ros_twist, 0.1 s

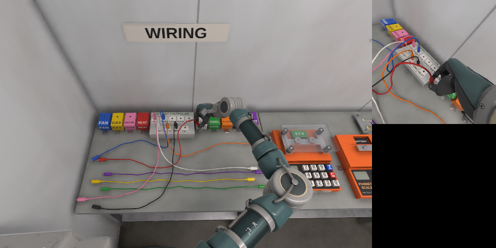R 623 -251 126, -19 24 -95, 91 41 -8, 2, tips 15 36 124, 16 60 126, 7 45 62, -10 42 56, -22 42 51. Base. Camera 114 -176 910, 54 -2 -84, -2 -100 1

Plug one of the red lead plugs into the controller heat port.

twist: {linear: {x: 0.055, y: 0.111, z: -0.017}, angular: {x: 0.65, y: 0.12, z: 0.18}}
gripper: {position: 0.000}
thumb: {thumb_x: 0.000, thumb_y: 0.000, thumb_z: 0.000}
index: {index_x: 0.000, index_y: 0.000, index_z: 0.000}
middle: {middle_x: 0.000, middle_y: 0.000, middle_z: 0.000}
ring: {ring_x: 0.000, ring_y: 0.000, ring_z: 0.000}
little: {little_x: 0.000, little_y: 0.000, little_z: 0.000}
cmd_vel: {linear: {x: 0.000, y: 0.000}, angular: {z: 0.00}}
